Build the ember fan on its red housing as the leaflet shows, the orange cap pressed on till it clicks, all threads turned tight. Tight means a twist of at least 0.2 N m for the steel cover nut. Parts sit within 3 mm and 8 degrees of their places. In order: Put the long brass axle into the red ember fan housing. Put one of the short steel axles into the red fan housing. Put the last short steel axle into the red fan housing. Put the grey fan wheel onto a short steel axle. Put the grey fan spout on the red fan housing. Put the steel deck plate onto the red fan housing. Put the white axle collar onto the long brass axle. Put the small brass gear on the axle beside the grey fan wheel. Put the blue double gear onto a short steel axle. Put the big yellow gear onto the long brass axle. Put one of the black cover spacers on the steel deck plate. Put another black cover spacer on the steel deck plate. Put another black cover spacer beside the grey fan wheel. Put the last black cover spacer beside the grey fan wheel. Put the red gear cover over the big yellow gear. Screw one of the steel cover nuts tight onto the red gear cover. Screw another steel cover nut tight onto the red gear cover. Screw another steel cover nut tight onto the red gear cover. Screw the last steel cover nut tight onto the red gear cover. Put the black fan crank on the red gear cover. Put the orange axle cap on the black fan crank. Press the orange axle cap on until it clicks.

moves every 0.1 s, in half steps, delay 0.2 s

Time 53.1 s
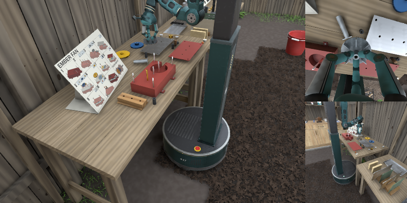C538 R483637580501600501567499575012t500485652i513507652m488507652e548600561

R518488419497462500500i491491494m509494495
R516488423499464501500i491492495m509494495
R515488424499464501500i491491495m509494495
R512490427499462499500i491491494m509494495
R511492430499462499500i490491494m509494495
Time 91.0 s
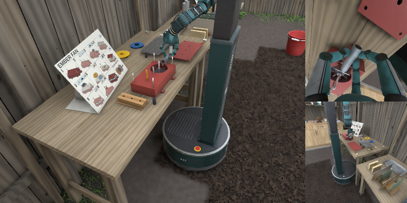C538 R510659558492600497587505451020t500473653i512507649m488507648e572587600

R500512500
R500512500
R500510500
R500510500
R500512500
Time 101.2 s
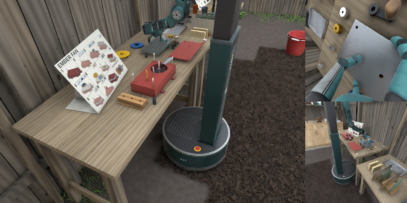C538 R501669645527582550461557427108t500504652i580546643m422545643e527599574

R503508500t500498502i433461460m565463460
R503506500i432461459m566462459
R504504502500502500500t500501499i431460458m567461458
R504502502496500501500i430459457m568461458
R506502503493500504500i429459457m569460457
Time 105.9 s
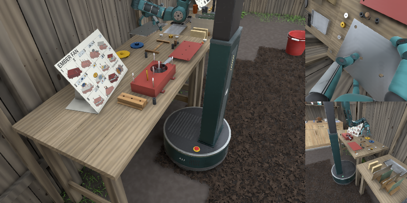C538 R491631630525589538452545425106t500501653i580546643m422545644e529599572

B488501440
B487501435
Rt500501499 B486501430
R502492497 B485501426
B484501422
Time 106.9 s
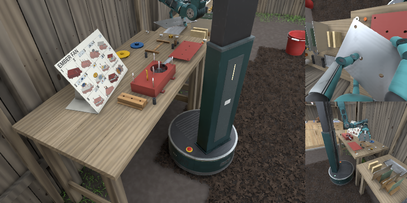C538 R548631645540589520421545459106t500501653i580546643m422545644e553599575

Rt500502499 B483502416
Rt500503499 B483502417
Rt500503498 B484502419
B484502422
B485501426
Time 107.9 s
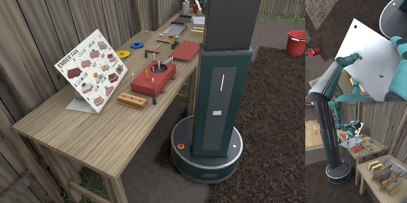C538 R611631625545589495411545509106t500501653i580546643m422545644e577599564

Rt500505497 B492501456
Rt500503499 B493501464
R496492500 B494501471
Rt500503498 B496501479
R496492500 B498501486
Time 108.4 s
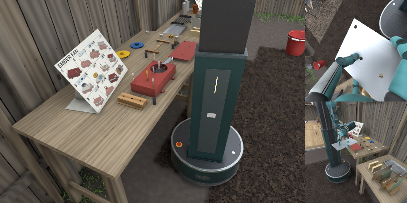C538 R626631613544589487414545524106t500501653i580546643m422545644e581599559

Rt500503498
Rt500503499 B499501499
Rt500504499 B498501502
Rt500503499 B497501504
Rt500503498 B497501506
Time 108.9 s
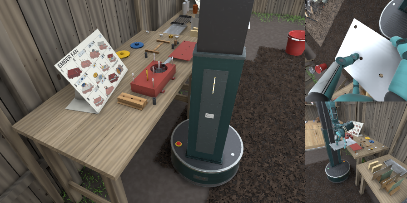C538 R628631611543589486415545526106t500501653i580546643m422545644e582599558

B496501508
B494501510
B493501512
Rt500502499 B493501514
Rt500505498 B492501514
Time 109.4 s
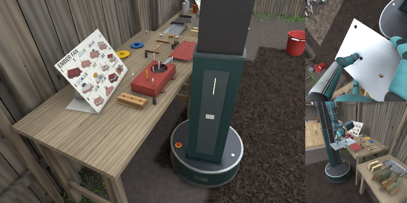C538 R626631610543589487414545524106t500501653i580546643m422545644e580599556

Rt500502499 B491501515
B490500516
Rt500502499 B490500518
B490500518
Rt500505498 B489500519
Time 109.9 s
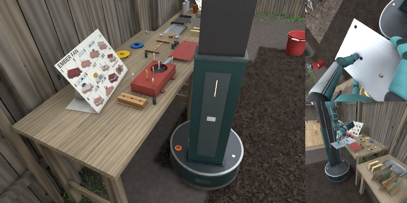C538 R620631608544589489413545520106t500501653i580546643m422545644e577599552

Rt500502499 B489500519
R497492499t500502499 B489500520
B489500520
B489500519
R497494499 B489500519
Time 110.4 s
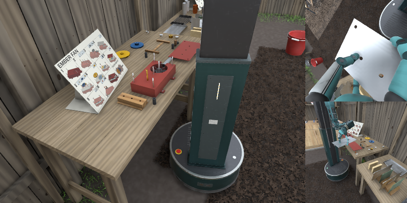C538 R613631605545589492412545515106t500501653i580546643m422545644e574599546

B490500518
B490500518
R499492498 B490500516
B491500515
B492500514
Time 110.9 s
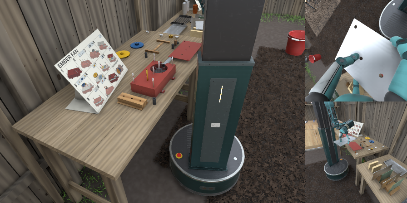C538 R606631602545589494411545509106t500501653i580546643m422545644e571599541

Rt500501499 B493500512
B494500510
B495500508
Rt500502499 B496500506
B497500504
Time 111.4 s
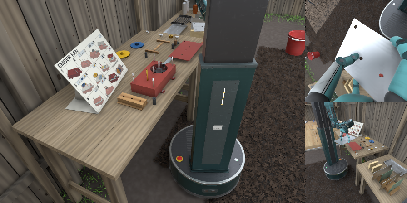C538 R602631599545589496411545505106t500501653i580546643m422545644e569599537

B498500503
Rt500503499
B499500500
B499500500
Rt500504498 B498500502
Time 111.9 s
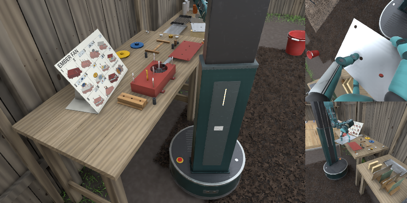C538 R600631599545589497411545504106t500501653i580546643m422545644e569599536

B497500505
B495500507
B494500509
B494500511
B493500512
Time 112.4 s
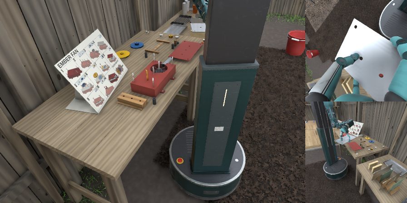C538 R599631597545589498411545503106t500501653i580546643m422545644e568599534

B492500513
Rt500505497 B491500514
B491500515
Rt500502499 B491500516
Rt500503499 B490500517
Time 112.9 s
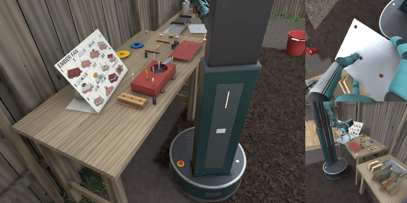C538 R594631595545589500411545499106t500501653i580546643m422545644e566599530

Rt500502499 B489500517
Rt500504498 B489500517
B489500518
Rt500502499 B489500518
B489500518
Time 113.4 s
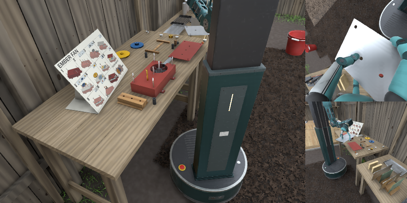C538 R588631590545589502411545494106t500501653i580546643m422545644e564599524

B489500518
B489500517
Rt500501500 B490500517
B490500516
Rt500502499 B490500515
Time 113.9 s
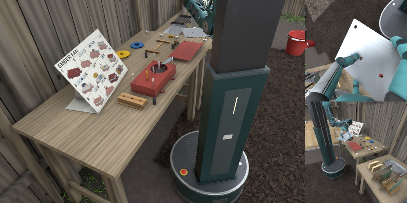C538 R583631585545589505412545488106t500501653i580546643m422545644e562599518

B491500514
Rt500501499 B492500514
B493500512
B493500510
Rt500503499 B494500508
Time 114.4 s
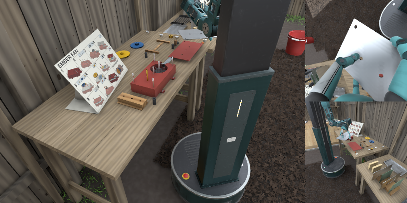C538 R578631581545589508413545483106t500501653i580546643m422545644e561599513

Rt500501500 B495500507
B496500506
B497500504
Rt500501500 B498500502
Rt500499500
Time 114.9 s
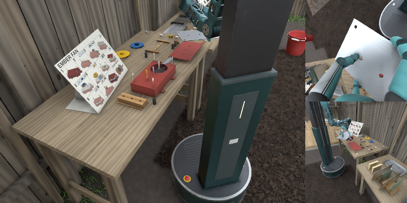C538 R575631579545589509413545481106t500501653i580546643m422545644e561599510

B499500501
B498500502
B497500505
Rt500502499 B496500507
Rt500501500 B494500510
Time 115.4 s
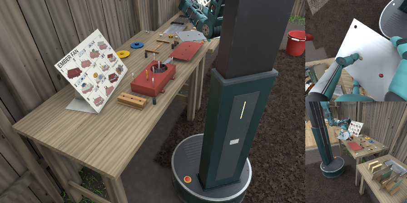C538 R575631578544589509413545480106t500501652i580546643m422545644e561599509

B493500512
Rt500501499 B492500514
Rt500501500 B491500515
Rt500503499 B490500516
Rt500502499 B489500517
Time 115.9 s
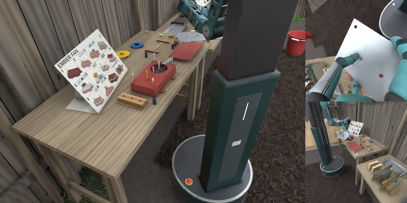C538 R572631575544589511414545477106t500501652i580546643m422545644e560599505

Rt500501500 B489500517
B489500517
B490500517
B490500516
Rt500500499 B490500515
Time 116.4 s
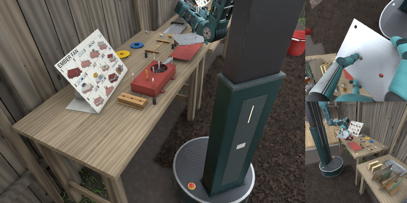C538 R567631569543589514416545472106t500501653i580546643m422545644e560599499

Rt500499500 B491500514
B492500513
B493500511
B494500509
Rt500501500 B495500506
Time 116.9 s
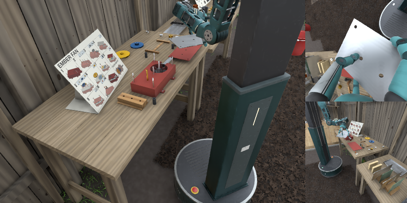C538 R563631564543589516417545467106t500501653i580546643m422545644e560599494

Rt500500501 B497500504
Rt500502499
Rt500499500 B500500501
B500500501
B500500502
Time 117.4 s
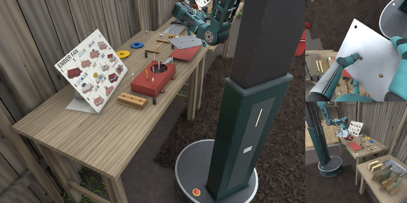C538 R562631562542589517418545465106t500501653i580546643m422545644e560599492

Rt500500499 B500500504
Rt500500501 B500500506
Rt500500501 B501500508
Rt500501500 B501500510
B501500511
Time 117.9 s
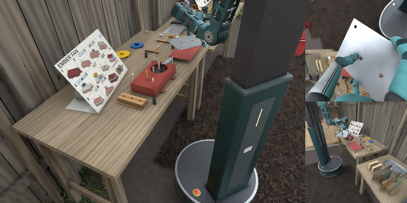C538 R560631562542589517418545464106t500501653i580546643m422545644e559599492

B501500512
B501500514
Rt500503499 B501500515
Rt500501500 B501500516
B501500516
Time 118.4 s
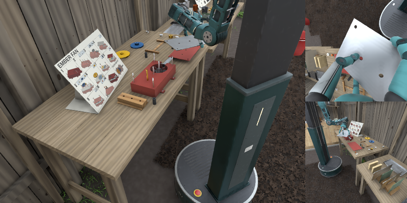C538 R555631561541589519420545461106t500501653i580546643m422545644e557599492

B501500517
B501500517
B502500518
B502500518
B501500518
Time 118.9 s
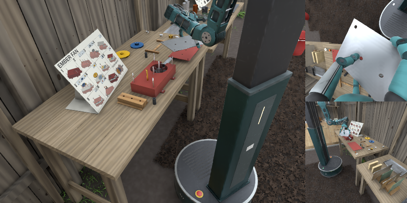C538 R549631560540589522423545456106t500501653i580546643m422545644e555599491

B501500517
Rt500500499 B501500518
Rt500499500 B502500517
B501500517
B501500516
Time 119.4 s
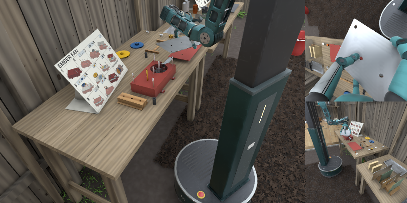C538 R542631559538589524426545451106t500501652i580546643m422545644e553599490

B501500515
B501500513
Rt500501500 B501500512
B501500511
Rt500504498 B501500510
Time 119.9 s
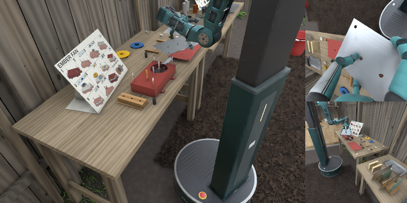C538 R536631557537589526429545447106t500501652i580546643m422545644e551599489

Rt500502499 B501500508
Rt500501500 B501500507
Rt500504498 B500500505
Rt500501499 B500500504
Rt500502499
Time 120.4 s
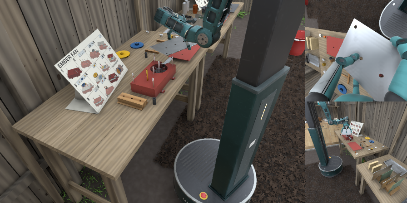C538 R533631556536589528430545444106t500501653i580546643m422545644e550599489

Rt500501500
B500500501
Rt500502499 B500500503
Rt500501499 B500500505
B501500507
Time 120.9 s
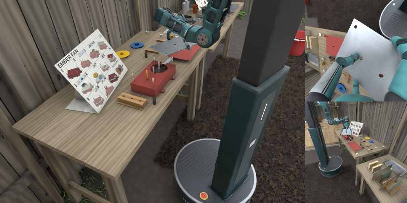C538 R532631556536589528431545444106t500501653i580546643m422545644e549599488

B501500509
Rt500504498 B501500510
Rt500503499 B500500511
Rt500504498 B501500513
Rt500503499 B501500514
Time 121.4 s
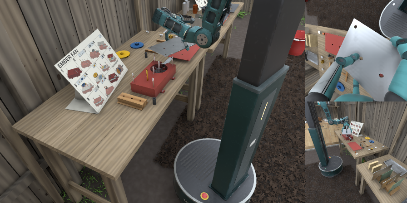C538 R529631555535589529432545442106t500501652i580546643m422545644e548599488

Rt500502499 B501500515
Rt500504498 B501500515
Rt500502499 B502500516
B502500517
B501500518
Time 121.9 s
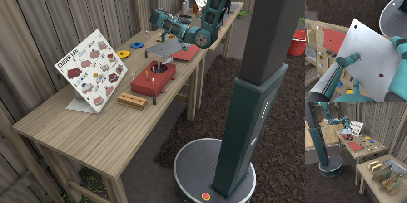C538 R524631553533589531436545438106t500501653i580546643m422545644e547599487

B501500518
B501500518
B501500518
Rt500504498 B501500518
Rt500501499 B502500517
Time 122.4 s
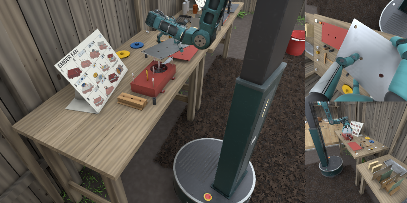C538 R517631549531589533440545434106t500501653i580546643m422545644e545599485

B502500517
Rt500502499 B501500516
Rt500502500 B501500516
B501500515
B501500514
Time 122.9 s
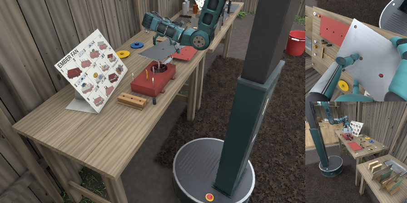C538 R511631546529589535444545431106t500501652i580546643m422545644e543599484

B501500512
Rt500500499 B501500510
Rt500500499 B501500509
Rt500499500 B501500508
Rt500501500 B500500507
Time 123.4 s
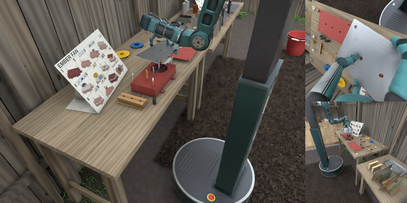C538 R507631544528589536447545428106t500501653i580546643m422545644e541599483

B500500505
B500500503
B500500502
B501500509
B502500525
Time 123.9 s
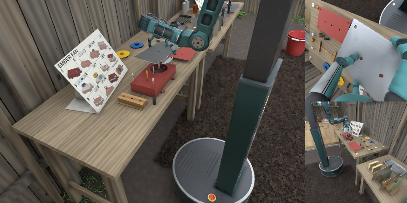C538 R506631542527589537449545427106t500501653i580546643m422545644e541599482

B503500540
R496494496 B504500545
R497492494496500504500 B503500537
B502500519
R504492499
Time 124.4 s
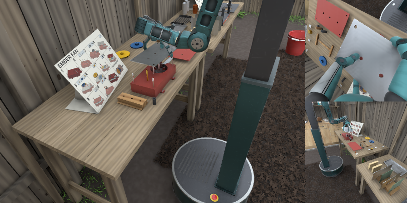C538 R496631535523589539457545422106t500501653i580546643m422545644e537599479

hold
hold
hold
Rt500499500
hold
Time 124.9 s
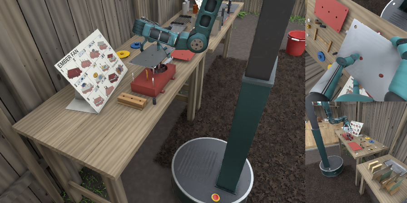C538 R495631534521589540459545421106t500501653i580546643m422545644e538599479

hold
hold
R504506502499500501500
R504512502t500500501
R503520500494502503500
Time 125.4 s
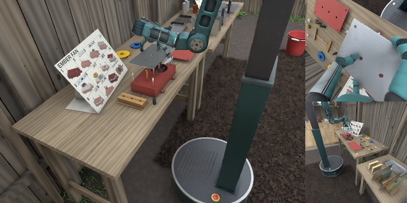C538 R494631534521589540459546421106t500501652i580546643m422545644e538599479

R500520500491502505500t500501499
R500520500t500501500
R501512499t500500501
Rt500501500
Rt500502498
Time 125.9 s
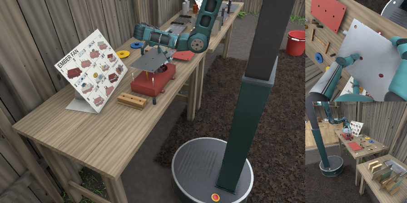C538 R495638534522589540458545421106t500501653i580546643m422545644e538599479

R500492497t500501498
Rt500501499
Rt500499501
R500494497t500500501
R499498496497500503500t500501500
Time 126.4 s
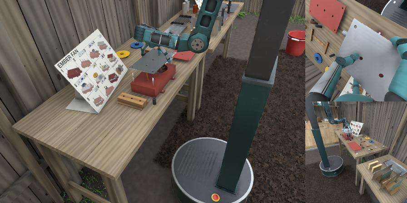C538 R495639534522589540458545421106t500501652i580546643m422545644e538599479

R496502493500498500500t500500501
R496502493503498500500t500501500
R496502493503500500500t500500499
R499504496t500499500
R500504497
